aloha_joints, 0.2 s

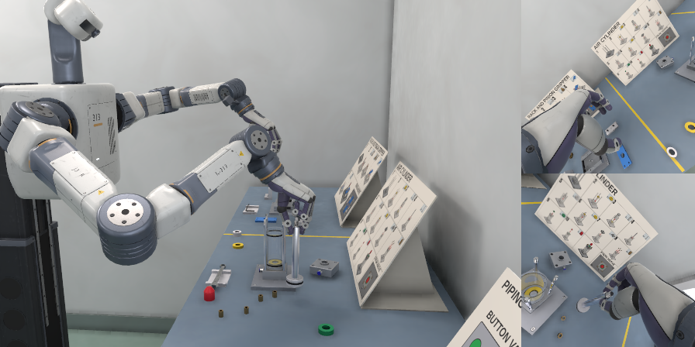R joints 57 31 -52 101 39 -85 41, 615 -121 177, 0 -1 -100, 99 17 -1, 3, tips 16 34 124, 17 59 126, 6 45 63, -10 42 56, -22 42 51. L joints 119 84 -111 118 81 -62 27, 498 369 274, 0 0 -100, -99 17 0, 56, tips 15 -11 124, 24 -82 125, 6 -82 125, -10 -41 66, -21 -39 60. Torso joints 711. Base. Camera 629 -1146 517, -9 98 -20, 100 9 -1
[2.083, 1.462, -1.931, 2.052, 1.409, -1.090, 0.471, 0.58, 0.015, -0.011, 0.124, 0.024, -0.082, 0.125, 0.006, -0.082, 0.125, -0.010, -0.041, 0.066, -0.021, -0.039, 0.060, 0.997, 0.542, -0.903, 1.754, 0.680, -1.487, 0.711, 0.03, 0.016, 0.034, 0.124, 0.017, 0.059, 0.126, 0.006, 0.045, 0.063, -0.010, 0.042, 0.056, -0.022, 0.042, 0.051, 0.711, 0.000, 0.000, 0.000]

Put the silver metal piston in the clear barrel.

[2.083, 1.464, -1.931, 2.053, 1.409, -1.090, 0.470, 0.58, 0.015, -0.011, 0.125, 0.024, -0.082, 0.125, 0.006, -0.082, 0.125, -0.010, -0.041, 0.066, -0.021, -0.039, 0.060, 1.079, 0.510, -0.874, 1.771, 0.728, -1.592, 0.719, 0.00, 0.018, 0.052, 0.118, 0.019, 0.043, 0.119, 0.006, 0.045, 0.063, -0.010, 0.042, 0.056, -0.022, 0.042, 0.051, 0.711, 0.000, 0.000, 0.000]
